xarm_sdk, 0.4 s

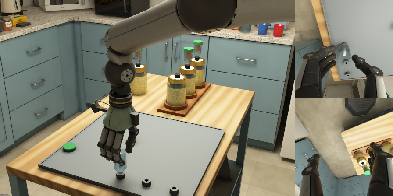R 492 -321 332, 0 0 -100, 0 100 0, 126, tips 0 -75 145, 23 74 147, 0 74 147, -23 74 147. L 444 530 94, 0 0 -100, 11 -99 0, 40, tips 0 30 145, 23 -29 146, 0 -28 147, -23 -28 146. Base. Camera -146 1094 615, 61 -68 -40, -74 -67 1
right.set_servo_cartesian([491.7, -320.9, 332.3, -180.0, -0.1, 180.0])
right.set_gripper_position(850)
right.move_thumb(0.0, -75.3, 145.1)
right.move_index(23.0, 73.6, 146.7)
right.move_middle(0.0, 73.6, 146.7)
right.move_ring(-23.0, 73.6, 146.7)
left.set_servo_cartesian([443.5, 530.2, 94.4, -179.8, 0.2, 6.5])
left.set_gripper_position(272)
left.move_thumb(0.0, 30.1, 145.0)
left.move_index(23.0, -28.7, 146.2)
left.move_middle(0.0, -28.0, 146.5)
left.move_ring(-23.0, -28.3, 146.4)
base.move(0.0, 0.0, 0.0)

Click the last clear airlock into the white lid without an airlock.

right.set_servo_cartesian([491.7, -321.1, 332.7, -180.0, -0.1, 180.0])
left.set_servo_cartesian([442.7, 530.6, 87.9, -179.9, 0.1, 6.6])
left.set_gripper_position(101)
left.move_thumb(0.0, 22.5, 144.9)
left.move_index(23.0, -22.5, 146.2)
left.move_middle(0.0, -20.3, 146.5)
left.move_ring(-23.0, -21.5, 146.3)
